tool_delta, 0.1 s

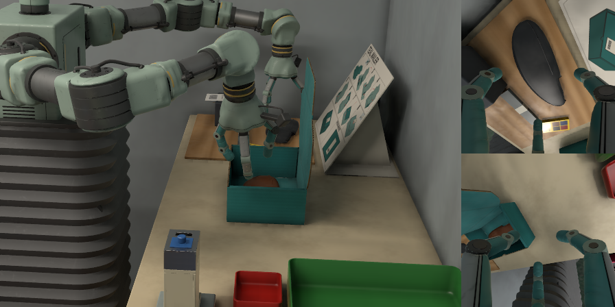R 51 518 1415, 15 95 27, -86 26 -44, 69, tips 0 -43 147, 37 21 147, -37 21 147. L 162 617 2153, 0 100 0, 99 0 -12, 128, tips 0 72 147, 63 -36 147, -62 -36 147. Base. Camera 707, 1 34 94, 100 -3 0

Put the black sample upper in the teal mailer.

R500500500500500500501t500499500i500500500m500501500 L509500517500500507501t500501499i500500501m500500500 B500500500
